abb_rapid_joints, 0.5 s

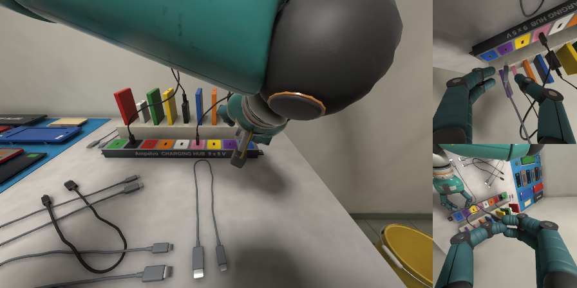R joints 93 45 -36 75 108 -94 -19, 510 -41 431, 1 64 -76, 23 74 63, 0, tips 0 -6 130, 12 3 131, -12 4 131. L joints 91 19 -93 103 28 -91 -3, 493 -57 112, 80 2 -60, 25 90 36, 32, tips 0 25 145, 12 -24 146, -12 -24 147. Torso joints 483. Base. Head 0 33. Camera 197 0 259, 84 0 -54, 0 -100 0
T_ROB_R: MoveAbsJ [93.4,45.1,-35.8,75.2,108.4,-93.6,-18.7], vmax, fine, tool0;
T_ROB_R: g_MoveTo 0.0;
T_ROB_R: Set_thumb [0.0,-5.8,130.1];
T_ROB_R: Set_index [11.5,3.1,130.8];
T_ROB_R: Set_middle [-11.5,4.1,131.3];
T_ROB_L: MoveAbsJ [90.8,19.2,-92.6,103.2,28.2,-91.4,-3.3], vmax, fine, tool0;
T_ROB_L: g_MoveTo 32.0;
T_ROB_L: Set_thumb [0.0,25.3,145.4];
T_ROB_L: Set_index [11.5,-23.8,146.2];
T_ROB_L: Set_middle [-11.5,-23.9,146.7];
Set_torso [483.4];
Set_base [0.0,0.0,0.0];
Set_head [-0.1,33.0];

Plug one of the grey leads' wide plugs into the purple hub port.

T_ROB_R: Set_thumb [0.0,2.5,125.0];
T_ROB_R: Set_index [11.5,-2.9,127.2];
T_ROB_R: Set_middle [-11.5,-2.9,127.1];
T_ROB_L: MoveAbsJ [90.7,19.2,-92.6,102.5,28.1,-90.7,-3.6], vmax, fine, tool0;
T_ROB_L: g_MoveTo 15.9;
T_ROB_L: Set_thumb [0.0,16.2,145.4];
T_ROB_L: Set_index [11.5,-16.8,146.2];
T_ROB_L: Set_middle [-11.5,-15.1,146.8];
Set_base [0.2,0.0,0.0];
